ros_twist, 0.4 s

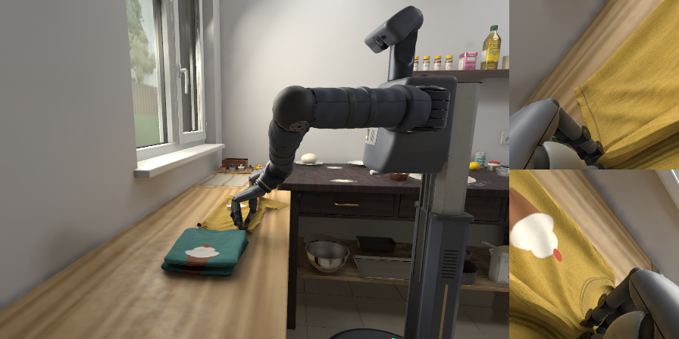R 529 -243 878, 8 -22 -97, 100 0 8, 0, tips 15 38 125, 21 51 126, 2 47 126, -12 47 121, -28 49 110. L 531 118 876, 8 19 -98, -100 1 -8, 0, tips 15 -35 125, 21 -50 126, 6 -50 127, -12 -47 122, -27 -49 109. Base. Camera 377 980 1206, 13 -98 -17, -99 -13 0

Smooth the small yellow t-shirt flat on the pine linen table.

right_twist: {linear: {x: 0.038, y: -0.006, z: 0.049}, angular: {x: -0.05, y: -0.16, z: 0.05}}
right_gripper: {position: 0.000}
right_thumb: {thumb_x: 0.000, thumb_y: 0.000, thumb_z: 0.000}
right_index: {index_x: 0.000, index_y: 0.000, index_z: 0.000}
right_middle: {middle_x: 0.000, middle_y: 0.000, middle_z: 0.000}
right_ring: {ring_x: 0.000, ring_y: 0.000, ring_z: 0.000}
right_little: {little_x: 0.000, little_y: 0.000, little_z: 0.000}
left_twist: {linear: {x: 0.022, y: -0.001, z: 0.034}, angular: {x: -0.04, y: -0.17, z: 0.06}}
left_gripper: {position: 0.000}
left_thumb: {thumb_x: 0.000, thumb_y: 0.000, thumb_z: 0.000}
left_index: {index_x: 0.000, index_y: 0.000, index_z: 0.000}
left_middle: {middle_x: 0.000, middle_y: 0.000, middle_z: 0.000}
left_ring: {ring_x: 0.000, ring_y: 0.000, ring_z: 0.000}
left_little: {little_x: 0.000, little_y: 0.000, little_z: 0.000}
cmd_vel: {linear: {x: 0.000, y: 0.000}, angular: {z: 0.000}}
